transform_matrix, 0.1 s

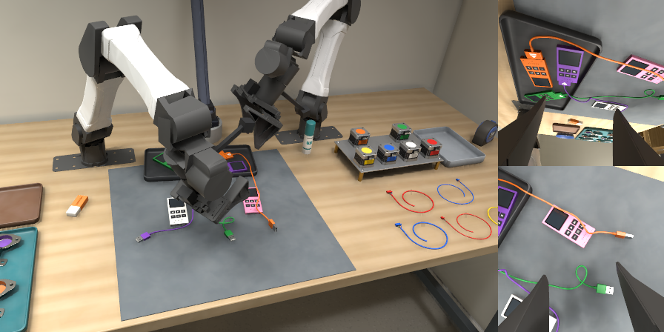R 373 -25 101, -23 44 -87, 85 53 4, 75. L 204 76 105, 4 -57 -82, 100 0 4, 75. Camera 1041 -236 642, -77 28 -57, 30 95 6
right matrix: -0.475 0.848 -0.234 0.373 0.726 0.528 0.441 -0.025 0.498 0.039 -0.866 0.101; gripper: 0.075
left matrix: 0.021 0.999 0.037 0.204 0.822 0.004 -0.569 0.076 -0.569 0.042 -0.821 0.105; gripper: 0.075

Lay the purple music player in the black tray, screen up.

right matrix: -0.474 0.849 -0.234 0.373 0.726 0.527 0.441 -0.025 0.498 0.039 -0.866 0.101
left matrix: 0.016 0.999 0.035 0.207 0.825 0.007 -0.565 0.081 -0.565 0.038 -0.824 0.116
